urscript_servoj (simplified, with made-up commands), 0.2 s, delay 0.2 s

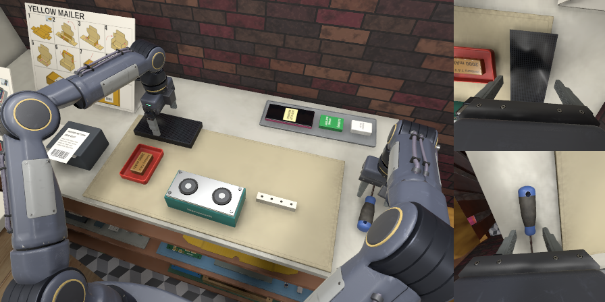R joints 11 38 -1 69 -20 70 -1, 558 -364 839, 0 0 -100, 9 100 -1, 55. L joints 13 47 26 59 -39 82 -74, 604 261 868, 0 0 -100, 100 5 0, 110. Torso joints 385. Base. Camera 69 -184 1542, 56 25 -79, 37 -93 -4
right: servoj([0.1999, 0.6658, -0.0256, 1.1978, -0.3530, 1.2210, -0.0145])
right: rq_move(127)
left: servoj([0.2242, 0.8161, 0.4601, 1.0281, -0.6875, 1.4325, -1.2879])
left: rq_move(1)
set_torso([0.385])
set_base([0.000, 0.000, 0.0000])

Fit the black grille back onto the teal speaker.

right: servoj([0.1664, 0.6191, -0.0210, 1.1109, -0.3444, 1.3607, -0.0270])
set_base([0.000, 0.000, -0.0001])
